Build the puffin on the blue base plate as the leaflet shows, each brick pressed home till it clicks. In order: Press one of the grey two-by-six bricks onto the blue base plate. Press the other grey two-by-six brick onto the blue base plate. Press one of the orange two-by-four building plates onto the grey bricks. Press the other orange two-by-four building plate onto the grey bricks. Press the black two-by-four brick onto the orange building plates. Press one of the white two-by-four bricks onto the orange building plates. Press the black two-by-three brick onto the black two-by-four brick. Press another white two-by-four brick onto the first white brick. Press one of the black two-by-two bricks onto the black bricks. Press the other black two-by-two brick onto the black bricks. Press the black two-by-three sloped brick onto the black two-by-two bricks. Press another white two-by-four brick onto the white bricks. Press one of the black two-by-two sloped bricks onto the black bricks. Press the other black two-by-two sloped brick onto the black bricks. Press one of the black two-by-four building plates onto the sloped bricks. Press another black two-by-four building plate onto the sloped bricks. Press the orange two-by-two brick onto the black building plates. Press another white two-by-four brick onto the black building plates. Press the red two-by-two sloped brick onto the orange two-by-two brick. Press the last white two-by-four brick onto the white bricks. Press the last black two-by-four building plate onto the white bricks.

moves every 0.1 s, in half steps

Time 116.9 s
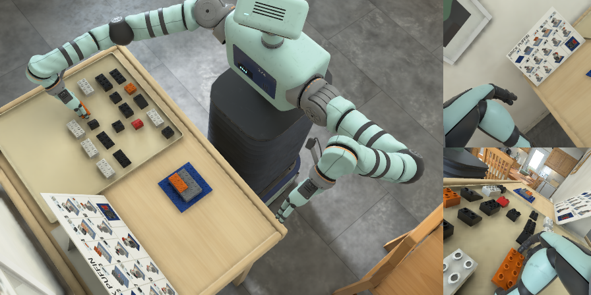C563 R403863464518597516563501422044t514500599i513575599m506537563e438817514 L565783353500600500572500570081t513510603i518411604m503410605e642780381

Rt498507493i499496494
R504500502499500498500t499506499i500498501
Rt499505502i500494502m500500498
Rt500504503i501494502m500500497
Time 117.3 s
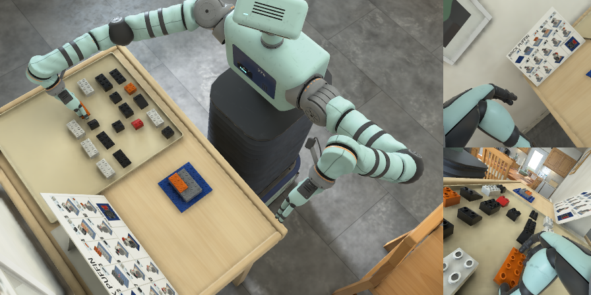C563 R404864464519597515562500422039t513504596i513575597m506537562e438817514 L565783353500600500572500570081t513510603i518411604m503410605e642780381

R502498503t500506499i501492498
Rt500507498m500500498
hold
R502498503
R502488503
